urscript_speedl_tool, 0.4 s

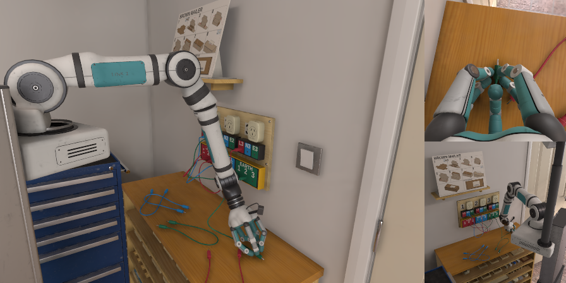R 153 576 764, 38 82 -43, -88 47 11, 21, tips 0 -18 147, 18 -6 147, 10 13 146, 12 -17 93, -15 -5 147. Camera 593, 0 26 97, 100 -2 0

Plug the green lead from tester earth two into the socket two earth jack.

speedl(in_tool([-0.003, 0.005, 0.003, 0.00, 0.00, 0.00]), a=5)
rq_move(223)
set_thumb([0.000, 0.000, 0.000])
set_index([0.000, 0.000, 0.000])
set_middle([-0.014, -0.004, 0.001])
set_ring([0.000, 0.000, 0.000])
set_little([0.010, 0.009, -0.001])
